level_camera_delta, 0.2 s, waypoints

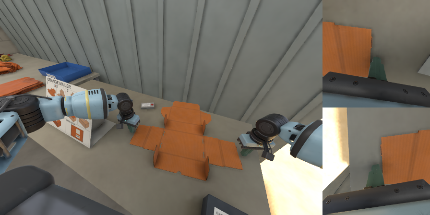R 406 510 259, 1 100 -1, -100 1 9, 0. L -174 511 400, 0 100 0, -93 0 38, 0. Base. Camera 534, 0 64 77, 100 0 0

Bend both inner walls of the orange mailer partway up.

R496512501500500500500 L503511498500500500500 B500500500
